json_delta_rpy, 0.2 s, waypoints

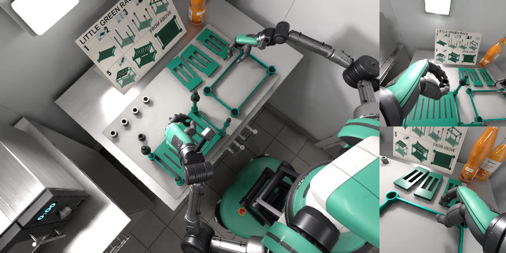R 608 -287 65, 1 44 -90, 100 -1 0, 28, tips 15 26 124, 24 68 125, 6 68 125, -10 41 66, -21 39 59. L 540 104 271, 17 -66 -74, -97 -24 -1, 18, tips 15 -29 124, 23 -62 125, 6 -62 125, -10 -42 56, -22 -42 51. Base. Camera 382 273 1069, 17 -20 -97, -76 -65 0

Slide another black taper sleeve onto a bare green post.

{"right": {"position": {"x": 0.0, "y": 0.0, "z": -0.1}, "thumb": {"thumb_x": 0.1, "thumb_y": -0.2, "thumb_z": 0.0}, "index": {"index_x": 0.2, "index_y": -0.1, "index_z": -0.8}, "middle": {"middle_x": -0.1, "middle_y": -0.6, "middle_z": 0.2}, "ring": {"ring_x": -0.1, "ring_y": 0.1, "ring_z": 0.1}, "little": {"little_x": 0.3, "little_y": 0.0, "little_z": 0.0}}, "left": {"position": {"x": -37.6, "y": -39.0, "z": -0.6}, "rotation": {"roll": 1.1, "pitch": 0.4, "yaw": -7.5}, "grip": 0.03, "thumb": {"thumb_x": 0.9, "thumb_y": -11.0, "thumb_z": -3.0}, "index": {"index_x": -0.7, "index_y": 4.4, "index_z": -1.0}, "middle": {"middle_x": -0.3, "middle_y": 5.6, "middle_z": -1.6}, "ring": {"ring_x": -0.1, "ring_y": -0.3, "ring_z": -0.4}, "little": {"little_x": 0.5, "little_y": 0.2, "little_z": 0.5}}, "base": {"forward": -0.1, "left": -0.1, "turn_left": 0.0}}
